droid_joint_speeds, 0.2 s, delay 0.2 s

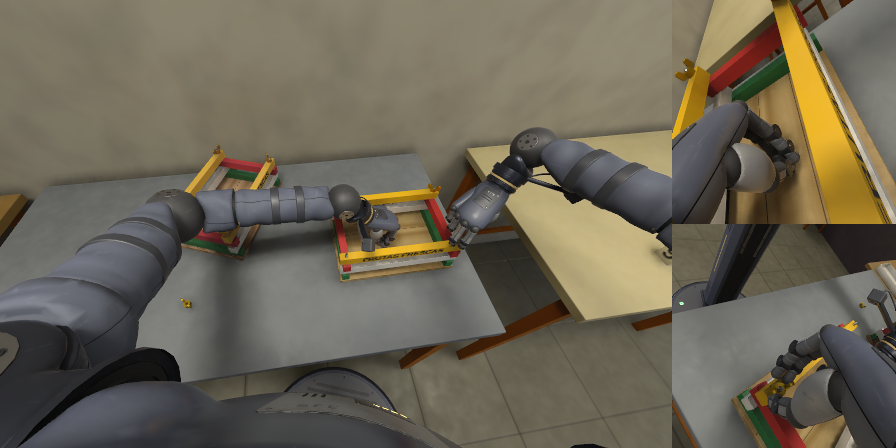R joints 80 44 -92 79 120 -89 -105, 485 -217 128, 0 0 -100, -74 67 0, 16, tips 14 31 125, 24 61 125, 6 63 126, -10 40 66, -21 39 60. L joints 60 24 -86 91 57 -44 9, 507 -40 28, 2 -2 -100, -47 88 -3, 0, tips 14 -44 123, 23 -50 125, 6 -50 125, -10 -43 56, -22 -42 51. Torso joints 742. Base. Camera 116 14 625, 58 11 -81, 18 -98 0

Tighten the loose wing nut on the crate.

[-0.12, 0.47, 0.07, 0.59, -0.19, 0.98, 1.38, 0.86, 0.006, 0.006, 0.000, 0.000, 0.000, 0.000, 0.003, -0.007, -0.003, 0.000, 0.000, 0.000, 0.000, 0.000, 0.000, 0.00, 0.00, 0.00, 0.00, 0.00, 0.00, 0.00, 1.00, 0.000, 0.000, 0.000, 0.000, 0.000, 0.000, 0.000, 0.000, 0.000, 0.000, 0.000, 0.000, 0.000, 0.000, 0.000, 0.000, 0.000, 0.000, 0.00]
